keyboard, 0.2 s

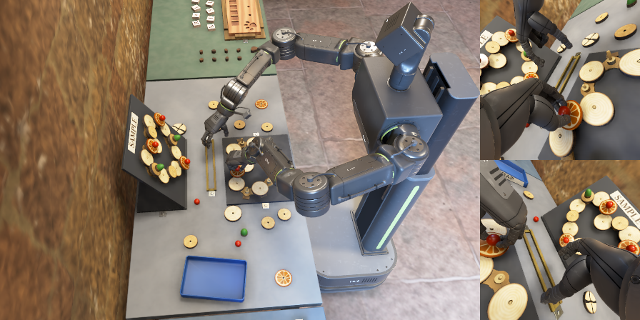R -80 1156 961, 0 100 0, -80 0 -60, 73, tips 13 -4 105, 20 82 105, 5 82 105, -9 34 55, -18 33 50. L -3 1198 865, 0 100 0, 90 0 -43, 12, tips 13 -25 104, 20 -51 105, 5 -50 105, -9 -36 47, -18 -35 42. Base. Camera 1259, 0 80 60, 100 -1 0

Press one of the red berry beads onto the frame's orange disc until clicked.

L> f4 x12 thumb 4 -22 -17 index -2 12 -6 middle -1 10 -8 ring 0 0 1
